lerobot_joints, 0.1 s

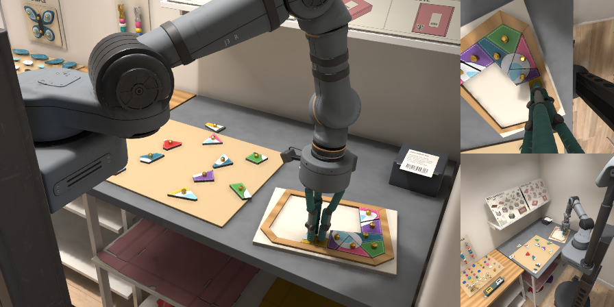R joints 78 -42 60 105 -4 17 16, 383 -365 36, 0 0 -100, -84 -55 0, 11. Torso joints 859. Base. Camera -350 -589 666, 74 45 -50, 52 -85 1
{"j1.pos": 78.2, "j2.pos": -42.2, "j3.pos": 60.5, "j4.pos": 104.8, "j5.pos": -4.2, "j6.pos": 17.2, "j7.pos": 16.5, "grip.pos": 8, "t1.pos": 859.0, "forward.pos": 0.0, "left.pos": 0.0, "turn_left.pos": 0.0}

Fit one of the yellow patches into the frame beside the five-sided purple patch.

{"j1.pos": 78.2, "j2.pos": -42.2, "j3.pos": 60.5, "j4.pos": 104.8, "j5.pos": -4.2, "j6.pos": 17.3, "j7.pos": 16.5, "grip.pos": 20, "t1.pos": 859.0, "forward.pos": 0.0, "left.pos": 0.0, "turn_left.pos": 0.0}
